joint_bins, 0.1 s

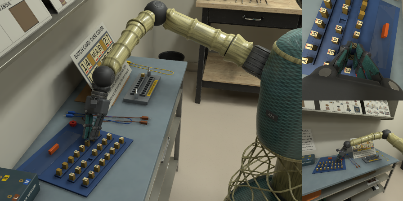R joints 122 53 50 98 105 43 4, 863 -303 48, 44 30 -85, 55 -83 0, 15. Torso joints 450. Base. Camera 1295 830 939, -45 -72 -52, -85 53 1

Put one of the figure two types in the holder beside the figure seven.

129 128 128 128 129 129 128 19 128 128 128 128
